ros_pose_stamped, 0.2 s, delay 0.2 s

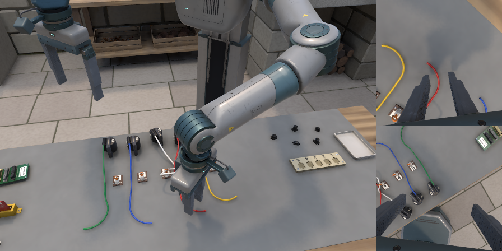R 721 -40 1093, 0 0 -100, 0 -100 0, 128. L 743 329 870, 0 0 -100, 100 -2 0, 36. Camera 1080 513 1498, -63 -38 -68, -52 85 1
right_pose: {position: {x: 0.7211, y: -0.0399, z: 1.0927}, orientation: {x: 1.000, y: 0.000, z: -0.001, w: 0.001}}
right_gripper: {position: 0.1280}
left_pose: {position: {x: 0.7431, y: 0.3288, z: 0.8697}, orientation: {x: 0.714, y: 0.700, z: 0.001, w: 0.002}}
left_gripper: {position: 0.0363}

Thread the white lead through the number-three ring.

right_pose: {position: {x: 0.7209, y: -0.0402, z: 1.0928}, orientation: {x: 1.000, y: 0.000, z: -0.001, w: 0.001}}
left_pose: {position: {x: 0.7272, y: 0.3096, z: 0.9497}, orientation: {x: 0.751, y: 0.660, z: 0.002, w: 0.000}}
left_gripper: {position: 0.0812}
